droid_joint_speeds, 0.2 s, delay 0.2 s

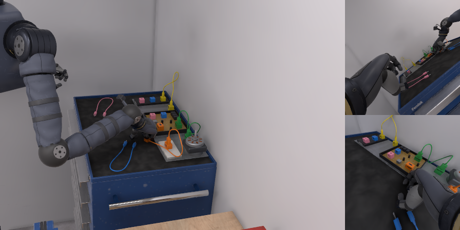R joints -12 26 9 110 43 -58 14, 453 -294 6, 7 41 -91, 99 -14 1, 18, tips 17 24 106, 17 70 108, 6 43 74, -10 40 67, -21 39 60. L joints -30 36 -8 129 101 -22 -76, 367 114 122, 50 -55 -67, -45 50 -74, 8, tips 17 -30 106, 18 -64 108, 6 -43 74, -10 -40 66, -21 -39 60. Torso joints 895. Base. Camera -523 -1375 841, 65 61 -45, 70 -71 6

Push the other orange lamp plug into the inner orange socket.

[0.02, 0.23, 0.14, -0.02, 0.01, -0.15, 0.00, 0.82, 0.000, 0.000, 0.000, 0.000, 0.000, 0.000, 0.000, 0.000, 0.000, 0.000, 0.000, 0.000, 0.000, 0.000, 0.000, 0.01, 0.00, -0.01, 0.00, -0.02, 0.01, 0.02, 0.91, 0.000, 0.000, 0.000, 0.000, 0.000, 0.000, 0.000, 0.000, 0.000, 0.000, 0.000, 0.000, 0.000, 0.000, 0.000, 0.000, 0.000, 0.000, 0.00]
